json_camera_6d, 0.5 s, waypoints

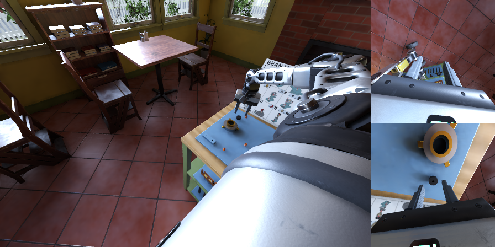R 305 -64 740, 0 68 73, -92 -29 27, 44. L -392 233 247, 0 69 73, -21 -71 67, 52. Base. Head -42 47. Camera 1343, 0 -68 -73
{"right": {"position": [0.305, -0.064, 0.740], "rotation": [-0.393, 0.673, -0.627, -0.919, -0.287, 0.268], "gripper": 0.044}, "left": {"position": [-0.392, 0.233, 0.247], "rotation": [-0.978, 0.152, -0.143, -0.208, -0.712, 0.671], "gripper": 0.052}, "base": [0.000, 0.000, 0.000], "head": [-0.732, 0.820]}

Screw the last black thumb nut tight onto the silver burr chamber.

{"right": {"position": [0.305, -0.040, 0.766], "rotation": [-0.393, 0.670, -0.629, -0.920, -0.287, 0.268], "gripper": 0.015}, "left": {"position": [-0.392, 0.233, 0.247], "rotation": [-0.978, 0.152, -0.143, -0.209, -0.711, 0.671], "gripper": 0.052}, "base": [0.000, 0.000, 0.000], "head": [-0.731, 0.820]}
